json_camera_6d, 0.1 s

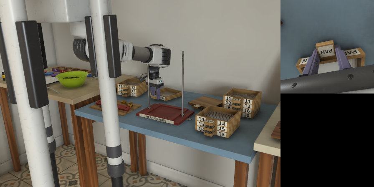R 96 18 1636, 13 93 35, -62 -20 76, 35. Base. Camera 535, -4 -95 -30
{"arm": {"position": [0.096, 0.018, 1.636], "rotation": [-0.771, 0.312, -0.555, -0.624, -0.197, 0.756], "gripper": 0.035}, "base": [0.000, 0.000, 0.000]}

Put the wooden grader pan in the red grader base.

{"arm": {"position": [0.096, -0.005, 1.630], "rotation": [-0.771, 0.313, -0.554, -0.624, -0.198, 0.756], "gripper": 0.000}, "base": [0.000, 0.000, 0.000]}
